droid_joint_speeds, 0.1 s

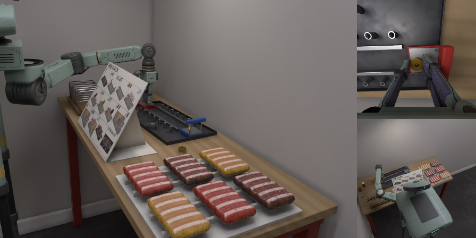R joints -60 96 81 79 86 100 155, 779 201 41, 0 0 -100, -8 100 0, 27. Torso joints 609. Base. Camera 220 -1286 505, 42 84 -34, 90 -43 5

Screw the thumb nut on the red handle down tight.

[0.00, 0.00, 0.00, 0.00, 0.00, -0.01, 0.02, 0.65, 0.000, 0.000, 0.000, 0.00]
